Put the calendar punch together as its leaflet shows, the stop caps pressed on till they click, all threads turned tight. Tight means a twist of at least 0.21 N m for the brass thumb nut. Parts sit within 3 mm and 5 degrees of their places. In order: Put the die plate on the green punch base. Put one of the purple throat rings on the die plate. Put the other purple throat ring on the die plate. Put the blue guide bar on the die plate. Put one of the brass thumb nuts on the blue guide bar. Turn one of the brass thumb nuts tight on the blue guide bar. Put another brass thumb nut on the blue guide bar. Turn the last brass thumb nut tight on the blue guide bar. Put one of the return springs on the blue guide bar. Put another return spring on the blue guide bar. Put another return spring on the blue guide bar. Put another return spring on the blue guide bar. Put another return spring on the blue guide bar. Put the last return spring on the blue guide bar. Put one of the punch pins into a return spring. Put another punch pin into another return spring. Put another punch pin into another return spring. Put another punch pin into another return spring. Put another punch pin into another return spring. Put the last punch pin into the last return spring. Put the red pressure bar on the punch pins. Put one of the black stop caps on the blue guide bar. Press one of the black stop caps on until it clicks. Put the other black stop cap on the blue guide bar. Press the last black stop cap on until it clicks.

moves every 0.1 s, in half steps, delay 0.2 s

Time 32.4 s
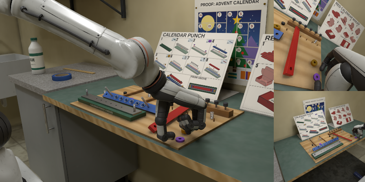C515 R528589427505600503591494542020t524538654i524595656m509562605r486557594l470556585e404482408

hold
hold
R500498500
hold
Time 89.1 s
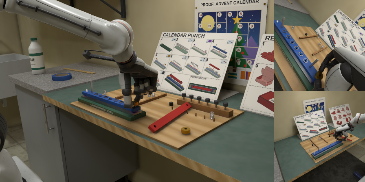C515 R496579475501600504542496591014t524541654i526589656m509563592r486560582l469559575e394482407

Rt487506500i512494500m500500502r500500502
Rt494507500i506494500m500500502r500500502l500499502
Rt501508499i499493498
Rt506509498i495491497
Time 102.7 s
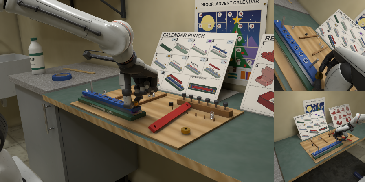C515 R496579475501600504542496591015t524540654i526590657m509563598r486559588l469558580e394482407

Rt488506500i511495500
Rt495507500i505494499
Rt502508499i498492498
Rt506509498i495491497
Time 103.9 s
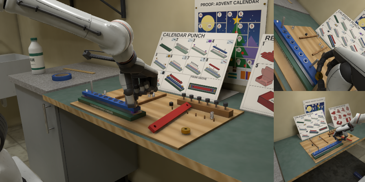C515 R496579475502600504542496591007t516546655i532585657m509563598r486559588l469558580e394482407

Rt508507497i496493497
Rt504499500i497500500
Rt502497499i499503499
Rt501496499i500505499
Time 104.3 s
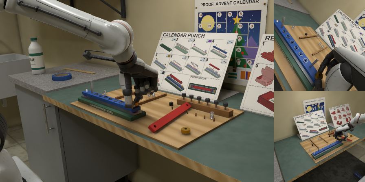C515 R496579475501600504542496591010t523543654i525586657m509563598r486559588l469558580e394482407

Rt497497499i503503499
Rt492500500i508500500
Rt487503500i513496500
Rt487506500i513494500
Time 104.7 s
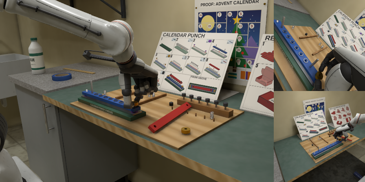C515 R496579475501600504542496591016t522540653i527590656m509563598r486559588l469558580e394482407

Rt492506500i507494500
Rt499508500i500493499
Rt505509499i496492498
Rt506509498i495492497
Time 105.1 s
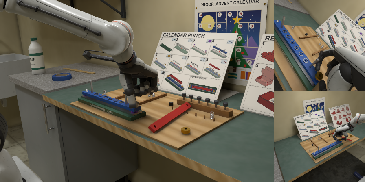C515 R496579475501600504542496591005t509547654i540583656m509563598r486559588l469558580e394482407

Rt506505499i496494498
Rt506504499i495495498
Rt508503498i495495497
Rt509503498i494496497
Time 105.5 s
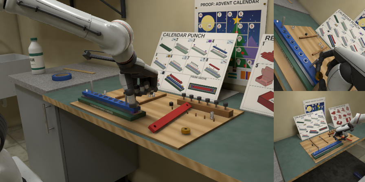C515 R496579475502600504542496591002t511550654i538581656m509563598r486559588l469558580e394482407

Rt510504497i494496496
Rt510505497i494495496
Rt509506497i494494497
Rt508506497i495494497
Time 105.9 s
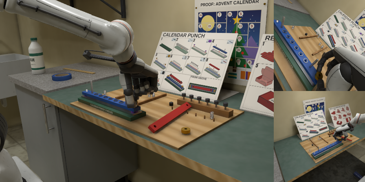C515 R496579475501600504542496591007t517546654i532585657m509563598r486559588l469558580e394482407

Rt507507497
Rt503498500i499502500
Rt502496500i500504500
Rt500496500i502504500
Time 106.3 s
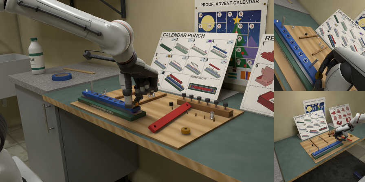C515 R496579475501600504542496591010t523543654i525586657m509563598r486559588l469558580e394482407

Rt494498500i506502500
Rt488502500i511498500
Rt486505500i513495500
Rt490507499i510494499
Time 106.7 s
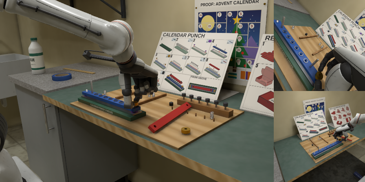C515 R496579475501600504542496591016t521540654i530590657m509563598r486559588l469558580e394482407

Rt497507500i503493499
Rt503508499i497492498
Rt505509498i494491497
Rt506506499
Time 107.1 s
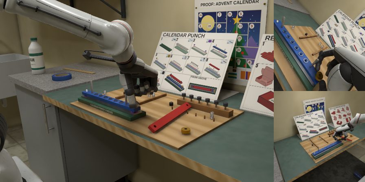C515 R496579475501600504542496591004t509548654i541583656m509563598r486559588l469558580e394482407

Rt506505499i495495498
Rt507504498
Rt508504498i494495497
Rt509504497i494495496
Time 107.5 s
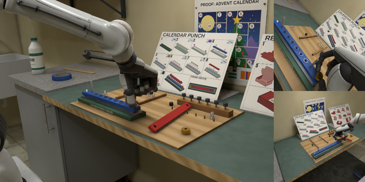C515 R496579475501600504542496591002t511549655i537582657m509563598r486559588l469558580e394482407

Rt510504497i494495496
Rt510505497i494495497
Rt509506497i495494497
Rt508507497
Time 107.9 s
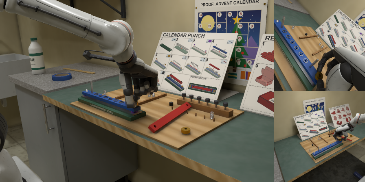C515 R496579475502600504542496591008t518545654i531585657m509563598r486559588l469558580e394482407

Rt504499500i498501500
Rt502497500i499503500
Rt501496499i500504499
Rt497498499i504503499
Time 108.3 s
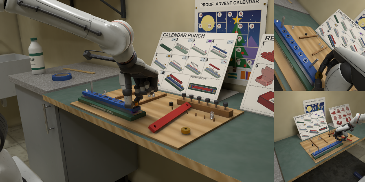C515 R496579475501600504542496591012t524542655i526587657m509563598r486559588l469558580e394482407

Rt490500500i509500500
Rt486504500i513496500
Rt487506500i512494500
Rt494507500i506493500
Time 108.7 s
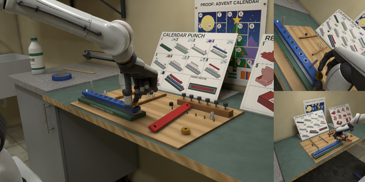C515 R496579475501600504542496591014t515541654i535589657m509563598r486559588l469558580e394482407

Rt501508499i499493498
Rt506509498i495491497
Rt507507499i495493498
Rt506505499
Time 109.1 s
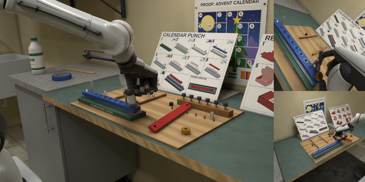C515 R496579475501600504542496591002t510549654i540581656m509563598r486559588l469558580e394482407

Rt506504498i495495497
Rt507504498i494495497
Rt509504498i494496497
Rt510504498i494496497
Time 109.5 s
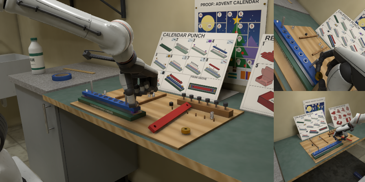C515 R496579475501600504542496591004t512548654i536582657m509563598r486559588l469558580e394482407

Rt510505497i494495496
Rt510506497i494494496
Rt509507497i496493496
Rt505500500i497500500
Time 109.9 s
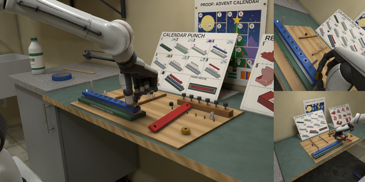C515 R496579475501600504542496591009t520544654i528586657m509563598r486559588l469558580e394482407

Rt503498500i499502500
Rt501496499i500504499
Rt499497499i502503499
R500500500t493499500i507501500
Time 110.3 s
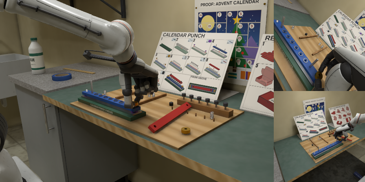C515 R496579475501600504542496591013t524542655i525588657m509563598r486559588l469558580e394482407

Rt488503500i512497500
Rt486506500i513494500
Rt490506500i508494500
Rt497507500i501493499
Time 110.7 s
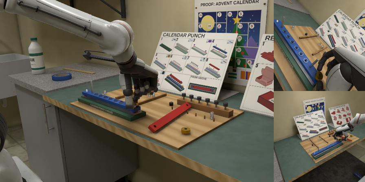C515 R496579475501600504542496591013t515541654i536589657m509563598r486559588l469558580e394482407

Rt504508499i496492498
Rt507509498i495491497
Rt507506499i496494498
Rt507505498i496495497
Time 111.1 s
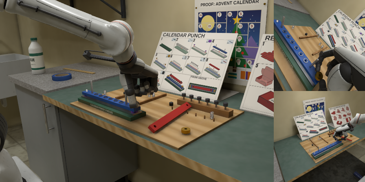C515 R496579475501600504542496591002t510549654i539581656m509563598r486559588l469558580e394482407

Rt507504498i495495497
Rt508504498i494495497
Rt509504498i493496497
Rt510504497i493495496
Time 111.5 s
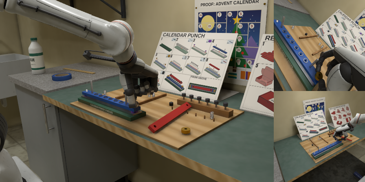C515 R496579475501600504542496591005t513547655i536583657m509563598r486559588l469558580e394482408

Rt511505497i494495496
Rt510507497i496494497
Ri498493497
Rt503499500i498501500
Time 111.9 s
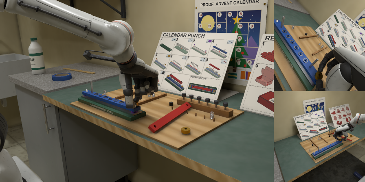C515 R496579475502600504542496591010t520544654i528586657m509563598r486559588l469558580e394482408

Rt502496499i499504499
Rt501496499i501504499
Rt496498500i505502500
Rt489501500i510499500
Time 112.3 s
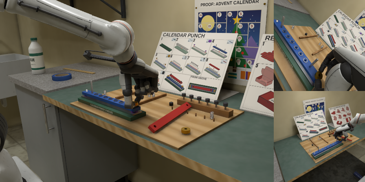C515 R496579475501600504542496591014t524541654i525589656m509563598r486559588l469558580e394482408

Rt486505500i513495500
Rt488506500i511494500
Rt495507500i504494500
Rt502508499i498493498
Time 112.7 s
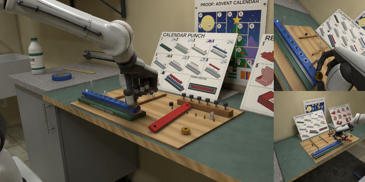C515 R496579475501600504542496591011t511543654i538587656m509563598r486559588l469558580e394482408

Rt506509498i495491497
Rt507506499
Ri496494498
Rt507504498i495495497
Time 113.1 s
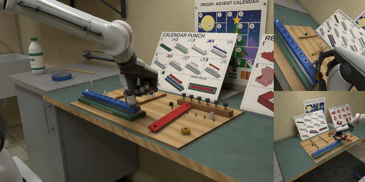C515 R496579475501600504542496590002t510549654i539581656m509563598r486559588l469558580e394482408

Rt508504498i494495497
Rt509504498i493495497
Rt510504497i493495496
Rt511505497i494495496
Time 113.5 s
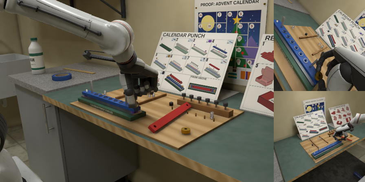C515 R496579475501600504542496591005t513547655i536583657m509563598r486559588l469558580e394482407

Rt510506497i495494497
Rt509507497i497493497
Rt504500500i498500500
Rt502497499i499503499
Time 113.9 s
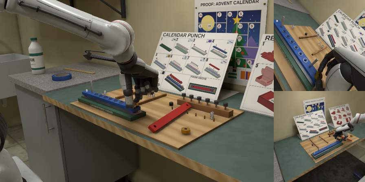C515 R496579475501600504542496591010t522544654i527586657m509563598r486559588l469558580e394482408

Rt501496499i500504499
Rt498497499i503503499
Rt492500500i508500500
Rt487504500i513497500
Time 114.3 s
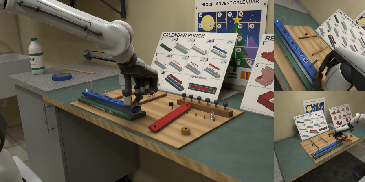C515 R496579475501600504542496591015t524540654i526590656m509563598r486559588l469558580e394482408

Rt486506500i512494500
Rt492506500i507494500
Rt499507500i500493499
Rt505509499i496491498
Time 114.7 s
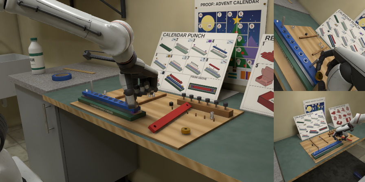C515 R496579475501600504542496591009t509544654i540586656m509563598r486559588l469558580e394482407

Rt506509498i495491497
Rt506506499i495494498
Rt507505498
Rt508504498i494495497
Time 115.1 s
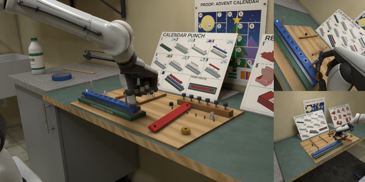C515 R496579475501600504542496590002t510549654i539581657m509563598r486559588l469558580e394482407

Rt509504497i494495496
Rt510504497i493495496
Rt511505497i494494496
Rt510506497i495494496
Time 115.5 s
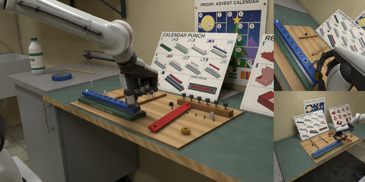C515 R496579475501600504542496591007t515546654i533585657m509563598r486559588l469558580e394482408

Rt508507497i496493497
Rt506507497
Rt502498500i498501500
Rt501495500i500504500
